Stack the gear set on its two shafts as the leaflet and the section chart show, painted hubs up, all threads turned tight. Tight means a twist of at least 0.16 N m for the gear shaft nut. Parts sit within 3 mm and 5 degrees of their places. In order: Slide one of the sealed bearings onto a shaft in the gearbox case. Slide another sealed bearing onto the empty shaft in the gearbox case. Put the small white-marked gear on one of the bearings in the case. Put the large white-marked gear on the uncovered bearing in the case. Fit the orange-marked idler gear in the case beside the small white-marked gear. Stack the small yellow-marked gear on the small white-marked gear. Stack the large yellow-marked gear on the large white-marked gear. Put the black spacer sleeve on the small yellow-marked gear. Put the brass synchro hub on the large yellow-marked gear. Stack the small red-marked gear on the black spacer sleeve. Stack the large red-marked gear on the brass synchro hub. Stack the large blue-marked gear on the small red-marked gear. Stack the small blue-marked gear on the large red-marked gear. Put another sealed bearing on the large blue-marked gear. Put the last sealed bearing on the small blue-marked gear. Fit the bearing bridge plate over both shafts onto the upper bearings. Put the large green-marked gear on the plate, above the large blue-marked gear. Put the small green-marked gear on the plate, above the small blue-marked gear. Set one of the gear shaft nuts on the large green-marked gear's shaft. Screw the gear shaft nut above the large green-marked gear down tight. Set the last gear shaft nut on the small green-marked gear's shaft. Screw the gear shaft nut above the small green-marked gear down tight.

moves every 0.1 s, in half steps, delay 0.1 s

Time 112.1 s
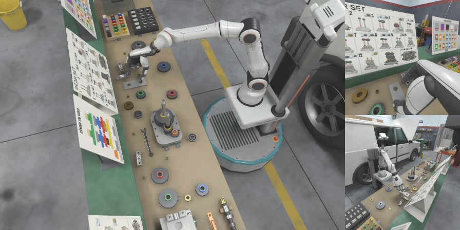C559 R447793494479588458410500544037t521526676i522607678m509562605r486557594l470555585e593718498

R503496495 B510538501
B512548501
B513553501
B513553501
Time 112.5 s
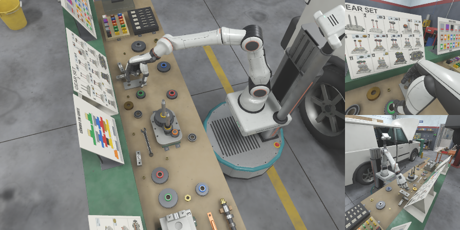C559 R448793478479588458410500544037t521526676i522607678m509562605r486557594l470555585e594718483

B511548501
B509538501
R502498503 B506526501
B503512500
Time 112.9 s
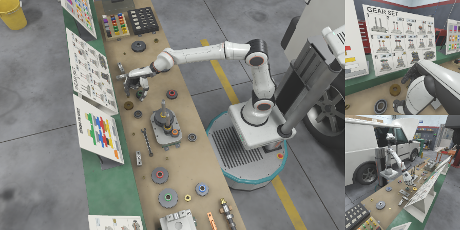C559 R449793456479588458410500544037t521526676i522607678m509562605r486557594l470555585e595718461

hold
hold
hold
hold
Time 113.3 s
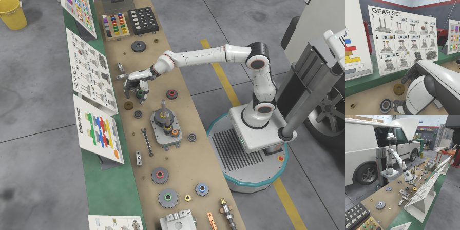C559 R449793453479588458410500544037t521526676i522607678m509562605r486557594l470555585e595718458

hold
R504498499
hold
hold
hold
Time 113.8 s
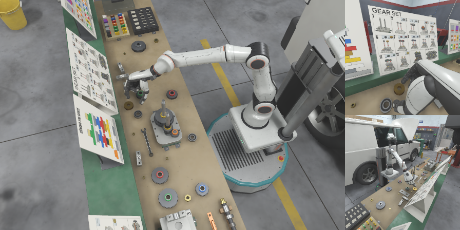C559 R450793453479588458410500544037t521526676i522607678m509562605r486557594l470555585e596718458

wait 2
R487506503
R472518504
R464536506
R461544505
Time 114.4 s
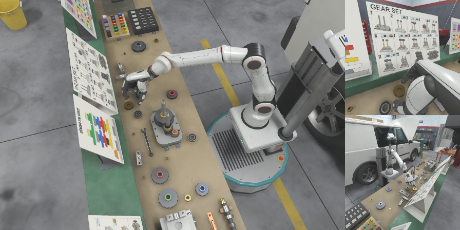C559 R445796453480588458410500544037t521526676i522607678m509562605r486557594l470555585e592719458

R471548505
R484544502
R496532501
R500520500
